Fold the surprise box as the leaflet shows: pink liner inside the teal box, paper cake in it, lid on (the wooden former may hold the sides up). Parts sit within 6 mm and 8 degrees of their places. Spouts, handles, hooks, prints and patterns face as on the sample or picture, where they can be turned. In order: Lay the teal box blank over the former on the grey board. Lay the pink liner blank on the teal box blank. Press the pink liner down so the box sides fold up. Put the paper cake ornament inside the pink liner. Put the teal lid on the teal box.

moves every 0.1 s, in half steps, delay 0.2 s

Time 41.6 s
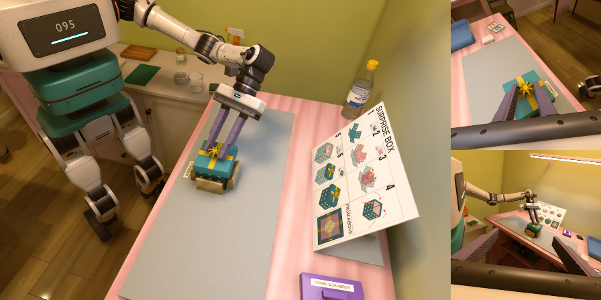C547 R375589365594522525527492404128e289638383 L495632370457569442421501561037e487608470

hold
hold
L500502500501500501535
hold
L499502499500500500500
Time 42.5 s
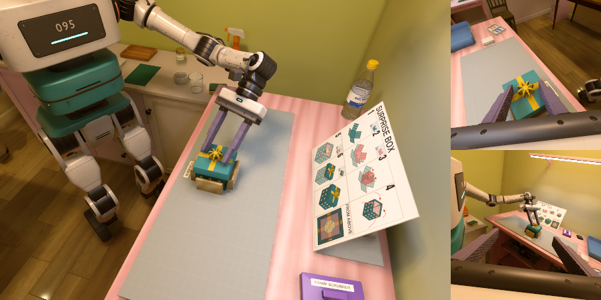C547 R375589365594522525527492404128e289638383 L495634370455567441421500561072e487610471

L509474511
L516446521
L523424531
L526420533
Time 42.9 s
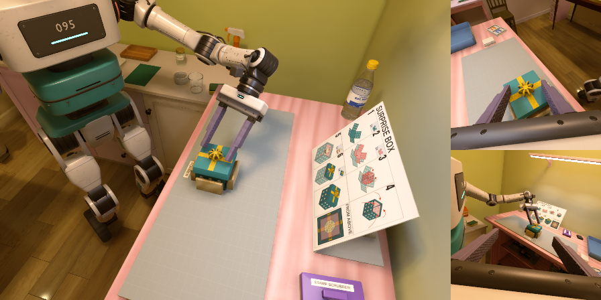C547 R375589365594522525527492404128e289638383 L496630372455567441421500561072e488609472

L522432529
L516452521
L507474510
hold
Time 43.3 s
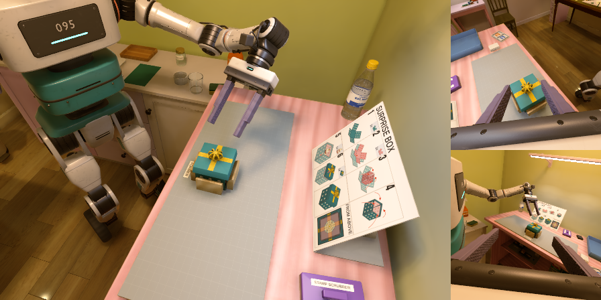C547 R375589365594522525527492404128e289638383 L501615378455567441421500561072e491601474

hold
L500502500
hold
hold
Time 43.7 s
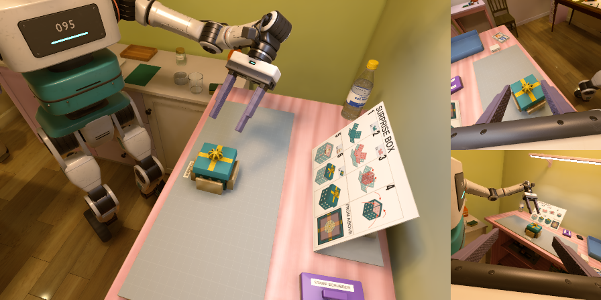C547 R375589365594522525527492404128e289638383 L502613379455567441421500561072e492599474

hold
hold
hold
hold
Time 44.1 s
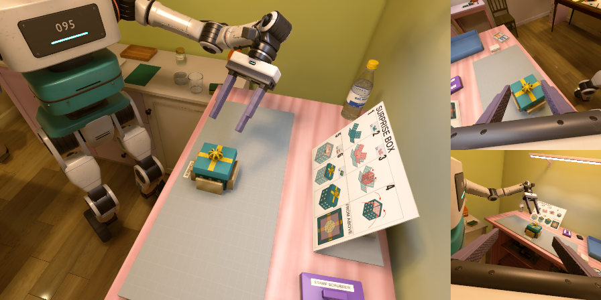C547 R375589365594522525527492404128e289638383 L502613379455567441421500561072e492599474

hold
hold
hold
hold
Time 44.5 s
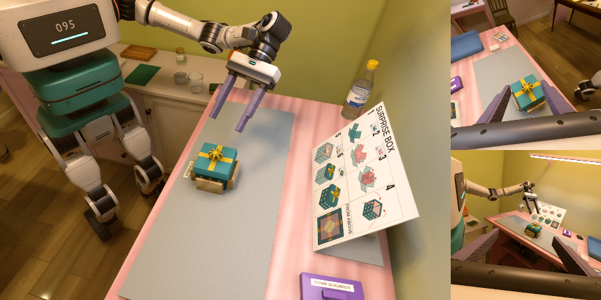C547 R375589365594522525527492404128e289638383 L502613379455567441421500561072e492599474

done
